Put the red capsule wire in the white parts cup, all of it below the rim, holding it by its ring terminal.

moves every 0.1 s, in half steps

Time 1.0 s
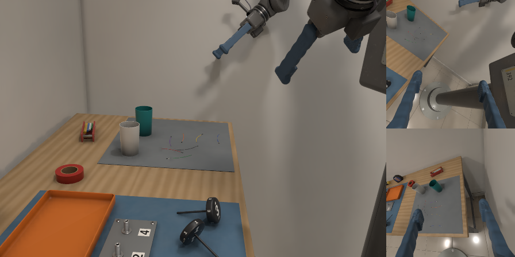C521 R523545541430567474491528596124e572427518 L556526403506566574589462527124e598531304

L500500500500500500460
L492510509498502504460
L476524523493506511460
L457542541489510520460
L440556556485516530460
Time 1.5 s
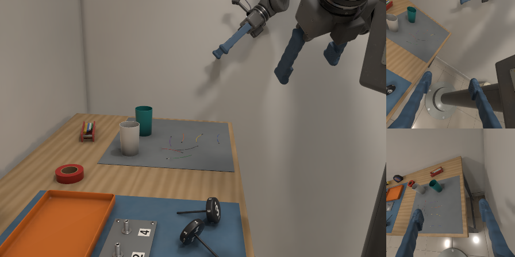C521 R523545541430567474491528596124e572427518 L552530407504570571592470525084e595531306

L428566567481518534460
L422568573480518537460
L418568575478518538460
L418568577479518540467
L416566578479518540500
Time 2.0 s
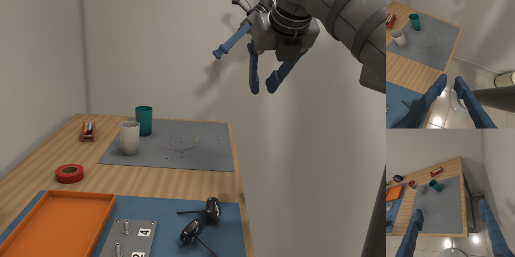C521 R523545541430567475491528596124e572427518 L536544422494579561599497514014e582529318

L416566578479518540500
L416566578479518540500e444496576
L418566577477518541500e451500579
L418566577477520541500
L418568577479520540500
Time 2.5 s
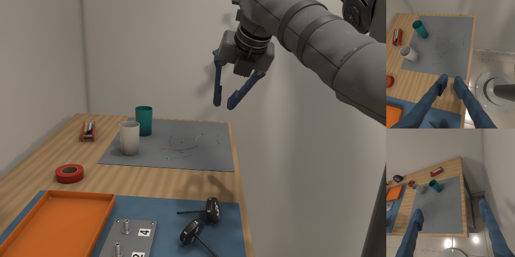C521 R523545541430567475491527596124e572427518 L519558437480585550597524498014e570528333

L417570576479518540500
L417572576479518540500
L420572574479518540500
L421576571479520540500
L423580567479520540500
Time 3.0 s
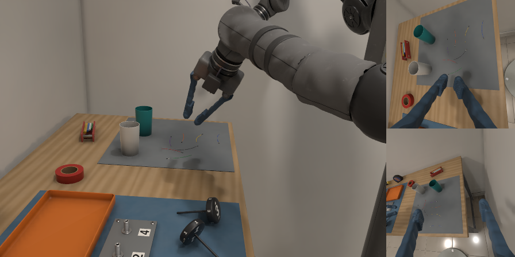C521 R523545541430567475491528596124e572427518 L502573452464584541586547479014e563529350

L426586564479520540500
L433586557481518539500
L443586549483516535500e497522564
L455576538486514531500
L467564526489512525500e500512537
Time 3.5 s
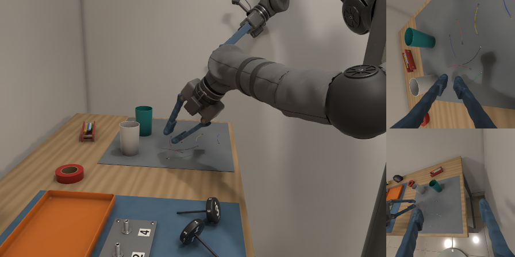C521 R523545541430567474491528596124e572427518 L490590463449579535569561462014e562533365

L478544515491508517500e500508523
Le500502512
hold
L500504500
L500502500
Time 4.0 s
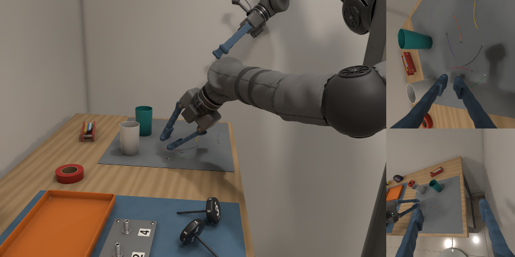C521 R523545541430567474491528596124e572427518 L488594464446577534565564459014e562534368

hold
L501502502
L507504508e498496504
L511508515500498500500e496492509
L516510521e496490514
L518512524e496492516
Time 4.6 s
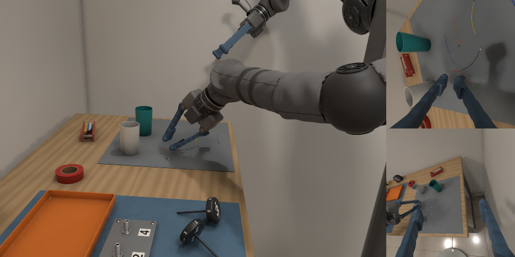C521 R523545541430567474491528596124e572427518 L490596466446577534565564459014e561533370

L516512521500498500500e497496515
L512514516
L507518508
L502518503
L501514502
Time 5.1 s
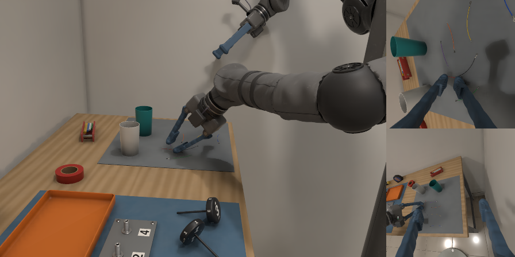C521 R523545541430567474491528596124e572427518 L491599469445577533565564460014e561533372

hold
hold
hold
hold
L500502500
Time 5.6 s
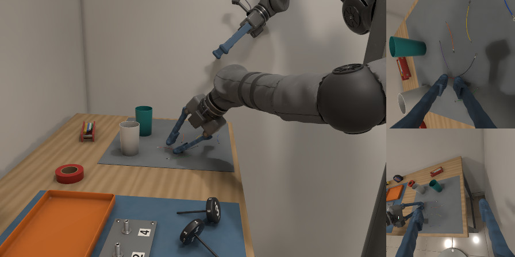C521 R523545541430567474491528596124e572427518 L491599469445577533565564460014e561534372

hold
L503502498499504498500
L510500494498510497500
L522502490496508493500
L531502486494500490500
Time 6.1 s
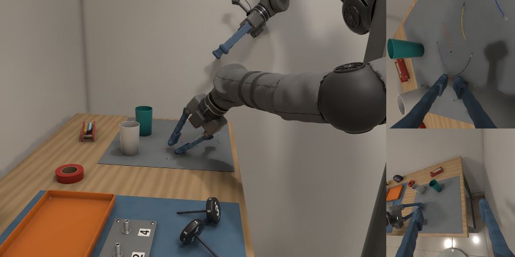C521 R523545541430567474491528596124e572427518 L493599468448578534565562457014e561533371

L533502490494486490500e492478507
L533502497494472490500e487466526
L530502504494462490500e487456545
L526502506494458490500e487452558
L523502508497460490500e491460561
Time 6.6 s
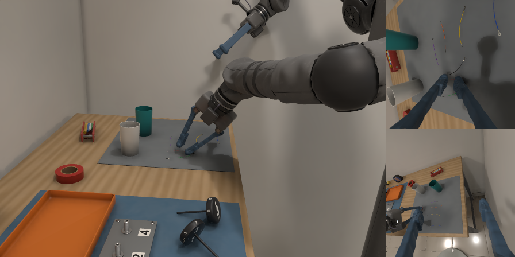C521 R523545540430567474491528596124e572427518 L499599467448583520577556470014e559527376

L518502508498464492500
L513498506499472494500
L510492506
L500486500500488504500
L487482489502486515500e495472503
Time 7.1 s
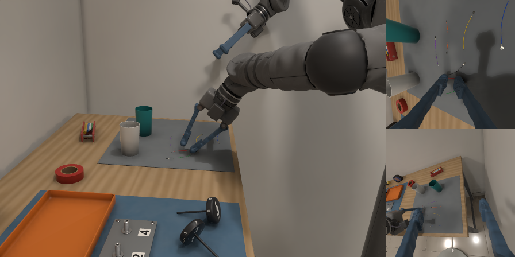C521 R523545541430567474491528596124e572427518 L501598468447584512582554482014e558522383

L483484487503488517500e494470501
L488488491503492512500
hold
L497498499
hold
hold
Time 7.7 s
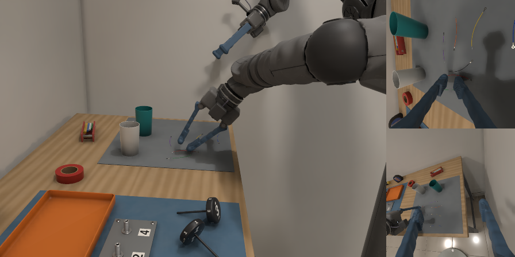C521 R523545541430567474491528596124e572427518 L499596467441580510579560487014e558519383

L503506510499490498500
L506512518500482496500
L506518518501482497500
L502518508
L501512502500496500500
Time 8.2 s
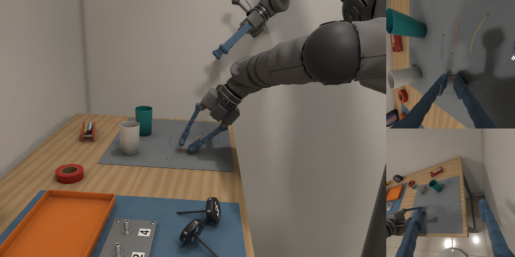C521 R523545541430567474491528596124e572427518 L500599469441581505581559493014e559520389

L503504501499502498500
L509502499498510497500
L517502497499518494500
L526502497499528491500
L533502493497534488500
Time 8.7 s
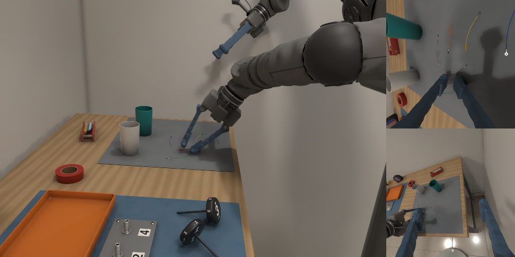C521 R523545541430567474491528596124e572427518 L502599469444582509581557487014e558520386

L536502491496540486500
L539502487495542484500
L542504485494542482500
L546504483493540483500
L551504480491536480500
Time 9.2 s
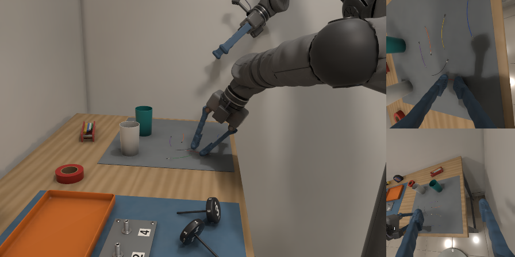C521 R523545541430567474491528596124e572427518 L510600466457588520579548462013e557518376

L553504476489530481500
L552504477489520481500
L545502481490510483500
L530496487
L515490494495500491500
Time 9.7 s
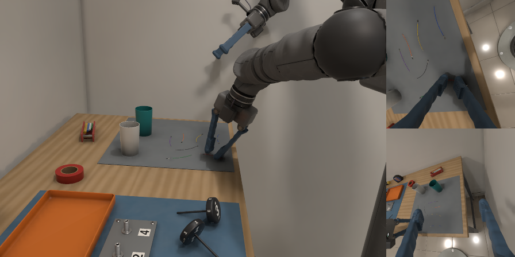C521 R523545541430567474491528596124e572427518 L519600462470594519578535448014e557514372

L501486495495490487500
L492486493492480482500
L488490491488472475500
L484494488487468473500
L481498488487468470500
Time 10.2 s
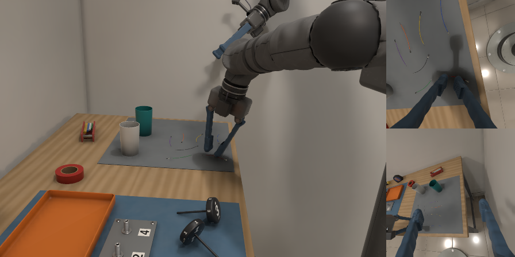C521 R523545541430567474491528596124e572427518 L518598461481598510588521457014e557512378

L481500488487466470500
L481500488488468472500
L485498490489472476500
L490498494493482483500
hold
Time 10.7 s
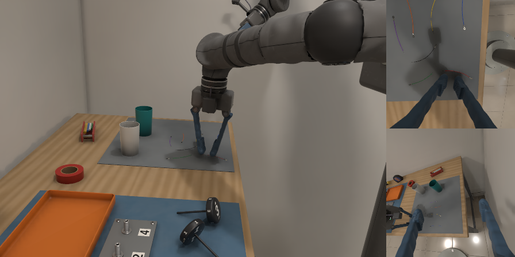C521 R523545541430567474491528596124e572427518 L515598458499600501597501476014e557512389

hold
hold
hold
L504504511498496501500
L506508522500494500500
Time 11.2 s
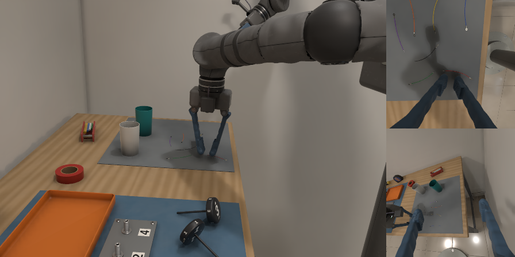C521 R523545540430567474491528596124e572427518 L515598459500600500598500478014e558512390

L507514528500494500500
L504518523500494500500
L505520516
L502520508
hold
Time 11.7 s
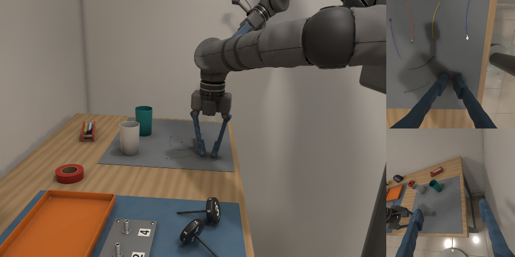C521 R523545541430567474491528596124e572427518 L516601463500600500598500481014e559515395

hold
hold
hold
hold
hold
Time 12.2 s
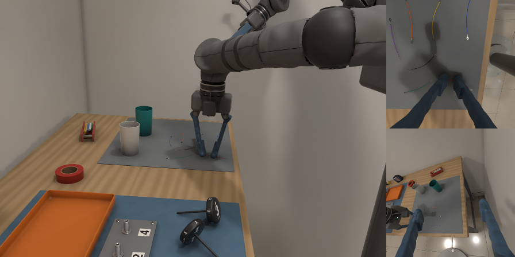C521 R523545540430567474491528596124e572427518 L516601463500600500598500481014e559515395

hold
L501504502500498500500
L506504499500494500500
L513502499500488500500
L521502497500482500500
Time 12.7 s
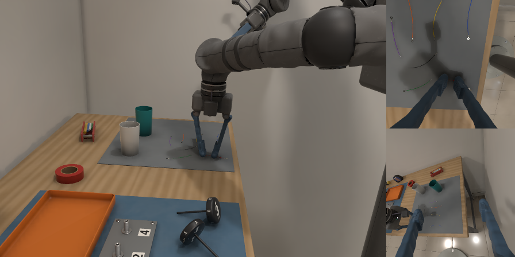C521 R523545541430567474491528596124e572427518 L516601463500600500599500485014e559515394

L529502497500474500500
L533502497500466500500
L537502497501464497500
L543502498501472497500
L545502502e497508479
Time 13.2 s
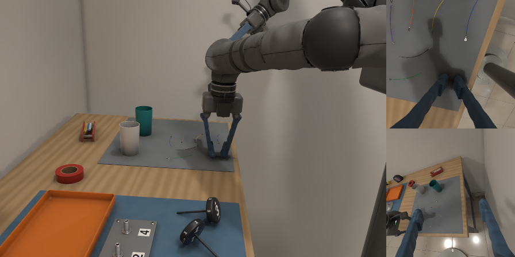C521 R523545541430567474491528596124e572427518 L523601462500600500600500506014e558515390

L540502502
L534502503
L523502500499498498500
hold
hold
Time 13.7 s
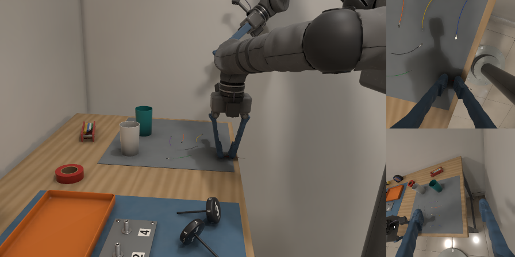C521 R523545541430567474491528596124e572427518 L528601463500600500600500508014e558515388

L504502500
hold
hold
hold
hold
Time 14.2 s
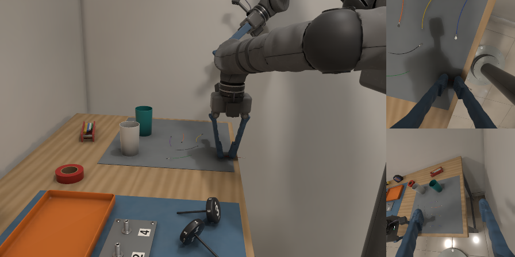C521 R523545541430567474491528596124e572427518 L528601463500600500600500508014e558515388

hold
hold
hold
hold
hold
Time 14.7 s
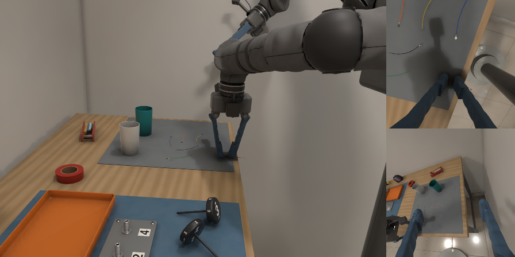C521 R523545541430567474491528596124e572427518 L528601463500600500600500508014e558515388

hold
L504498500
L504492500500498500500
L512482500500484500500
L513476499500466500500
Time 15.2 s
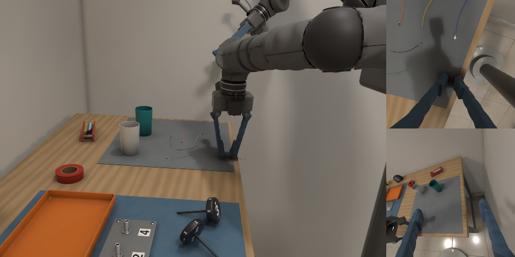C521 R523545541430567474491528596124e572427518 L529600463500600500599500513014e557515387

L512480500500434500500
L507490500500404500500
L503496501500384500500
L502500499500376500500e503532494
L500500500500372500500
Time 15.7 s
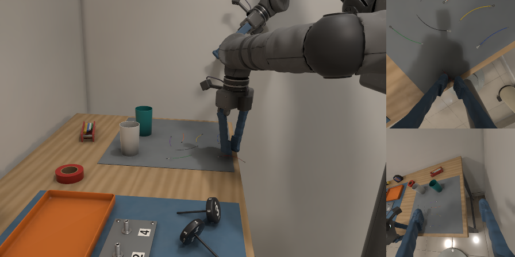C521 R523545541430567474491528596124e572427518 L530598463500600500567500574014e558517386

L504500500501376502500
L525500499507404512500
L547502498511438524500
L562502499515464533500
L562500499517474537500
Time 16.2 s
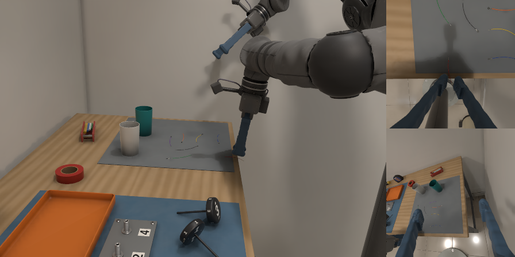C521 R523545541430567474491528596124e572427518 L537598462486599504519499598014e558522379

L553498500517478537500
L544500500518480536500e499496475
L531508501518480536500e497486488
L522518501520482535500e497482499
L513532502520482530500e497484511
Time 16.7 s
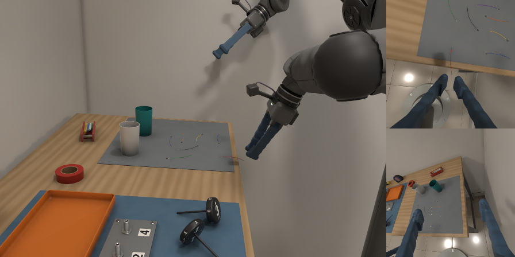C521 R523545541430567474491528596124e572427518 L544600463460591512506489599014e558522374

L506542503518486527500e494464529
L503534501e494462529
L502520499505496509500e496470521
hold
hold
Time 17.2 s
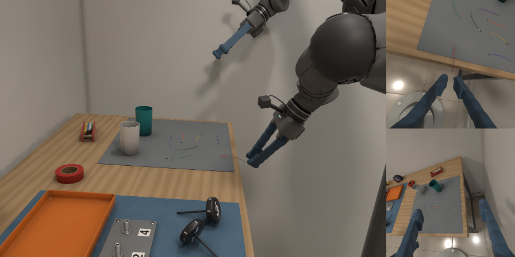C521 R523545540430567474491528596124e572427518 L545605463450585516502483599014e557517378

hold
hold
hold
hold
hold
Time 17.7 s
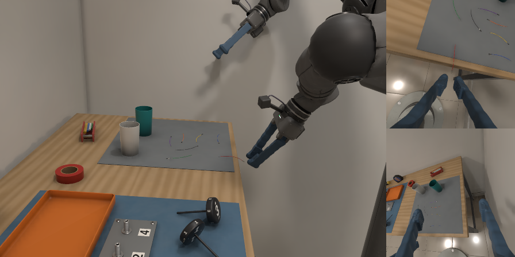C521 R523545541430567474491528596124e572427518 L545605463450585516502483599014e557517378

hold
hold
hold
L490506503510490506500e497470515
L480512505518484508500e495444535
L477514504517484506500e497446534
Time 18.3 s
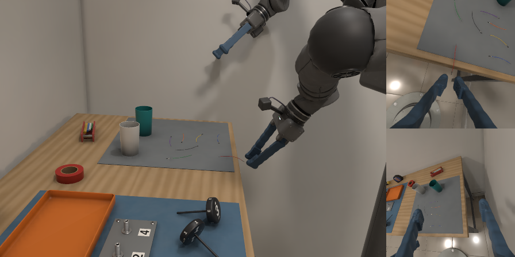C521 R523545541430567474491528596124e572427518 L544606463448584517498479598014e557513380

L479512503511490503500e499470522
L487508501
L492506502
hold
hold
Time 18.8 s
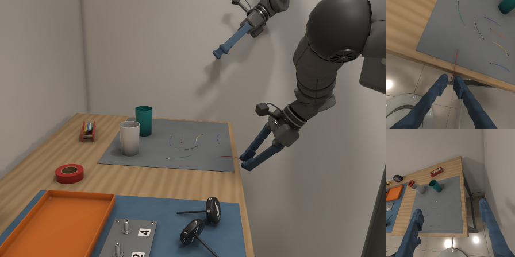C521 R523545541430567474491528596124e572427518 L541607464446582519494474596014e557510383

hold
L500500500500500500486
hold
hold
hold
hold
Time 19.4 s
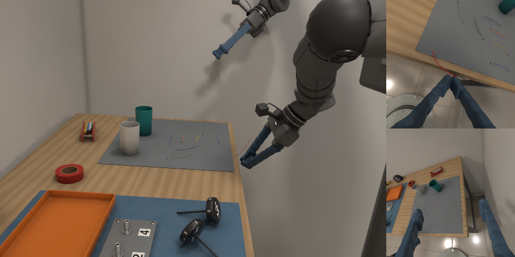C521 R523545541430567474491528596124e572427518 L541607464446582519494474596000e557510383

hold
hold
hold
hold
hold
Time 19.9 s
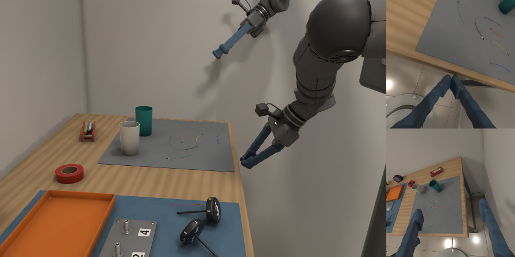C521 R523545541430567474491528596124e572427518 L541607464446582519494474596000e557510383

hold
hold
hold
hold
hold
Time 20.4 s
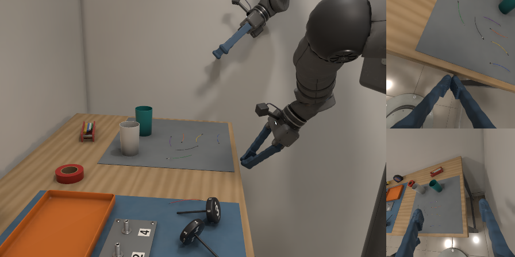C521 R523545541430567474491528596124e572427518 L541607464446582519494474596000e557510383

L498478497497506499514
L497454490495512499500
L488436479491524496500
L481432467487534494500
L471438454483542491500e505418428
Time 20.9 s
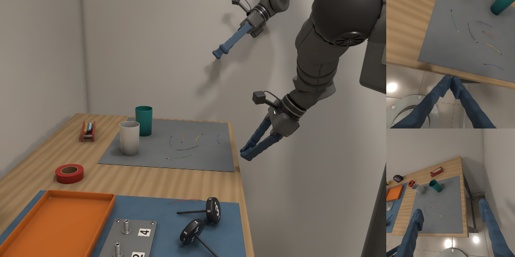C521 R523545541430567474491528596124e572427518 L539599461450584521505479598000e556501377

L465448447482546492500e510420425
L461456440481546490500e513426426
L456466435482546489500e517434430
L453472430482546489500
L452478428482546489500
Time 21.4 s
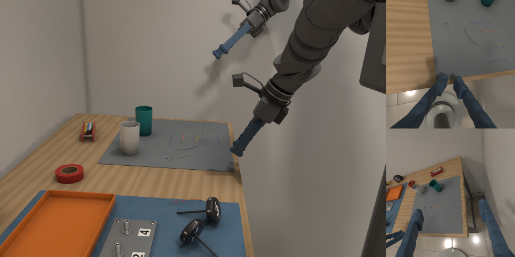C521 R523545541430567474491528596124e572427518 L532590448463590524535490593014e559486363

L449484428482546492500
L449488428482548492500
L449492428483548491500
L451496427482548489500
L451498427481546490500
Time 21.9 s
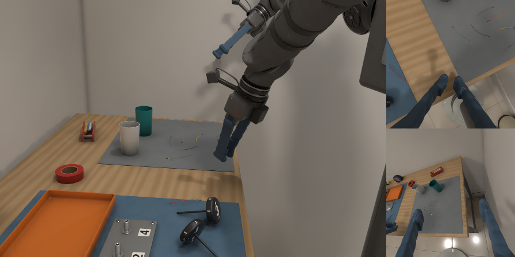C521 R523545541430567474491528596124e572427518 L521588433476595522564498577014e562480354

L451502427481548490500
L451506427482548492500
L450508425482548492500
L451510427482548492500
L451512427481548490500
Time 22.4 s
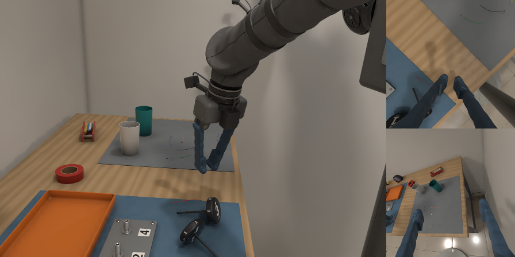C521 R523545541430567474491528596124e572427518 L511589418489598515585502552014e562483350

L451516427481548490500
L452520428481546490500
L455520434483544494500
L462520441483538494500
L469520451486532496500
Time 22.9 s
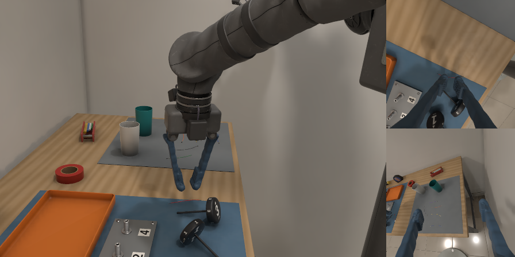C521 R523545541430567474491528596124e572427518 L502593404498600505597501523014e560489353

L477518465489524497500
L485514478494516497500
hold
hold
hold
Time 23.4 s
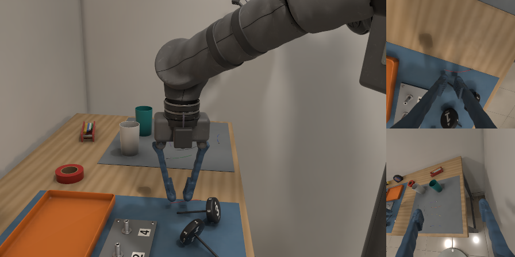C521 R523545541430567474491528596124e572427518 L499595399501600500599499511014e559492356

hold
hold
hold
hold
hold
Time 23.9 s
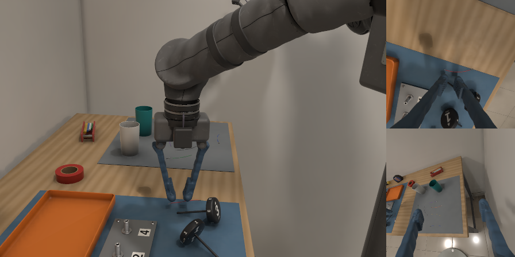C521 R523545541430567474491528596124e572427518 L499595399501600500599499511014e559492356

hold
hold
hold
hold
hold
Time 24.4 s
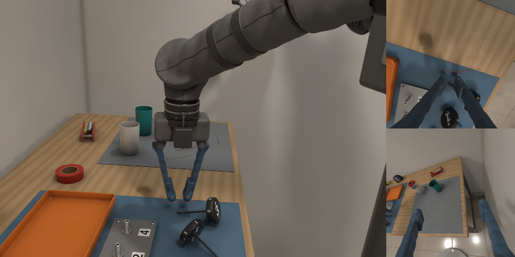C521 R523545541430567474491528596124e572427518 L499595399500600500599500511014e559492356

hold
hold
hold
hold
hold
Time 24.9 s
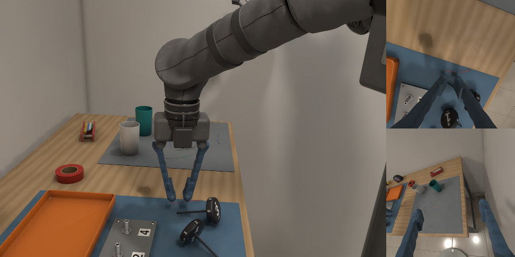C521 R523545541430567474491528596124e572427518 L499595399500600500599500511014e559492356

hold
hold
hold
hold
hold
